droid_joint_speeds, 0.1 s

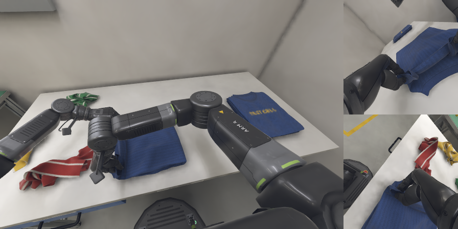R joints 81 -4 -92 94 75 -73 9, 303 157 861, 0 -34 -94, 0 94 -34, 1, tips 15 30 124, 21 47 125, 5 47 125, -13 47 122, -28 49 109. L joints 62 45 -65 75 124 -64 -77, 513 164 861, 2 -35 -94, -5 94 -35, 1, tips 15 -34 124, 21 -49 125, 4 -50 126, -12 -47 122, -27 -49 110. Torso joints 276. Base. Head -12 45. Camera 99 -14 1365, 65 -15 -74, -21 -98 1

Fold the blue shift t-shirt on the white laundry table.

[-0.10, -0.19, -0.06, -0.25, -0.04, -0.13, -0.04, 1.00, 0.000, 0.000, 0.000, 0.000, 0.000, 0.000, 0.000, 0.000, 0.000, 0.000, 0.000, 0.000, 0.000, 0.000, 0.000, -0.23, -0.01, 0.15, -0.16, 0.19, -0.02, -0.36, 1.00, 0.000, 0.000, 0.000, 0.000, 0.000, 0.000, 0.000, 0.000, 0.000, 0.000, 0.000, 0.000, 0.000, 0.000, 0.000, 0.000, 0.000, 0.000, 0.00, 0.00, 0.00]
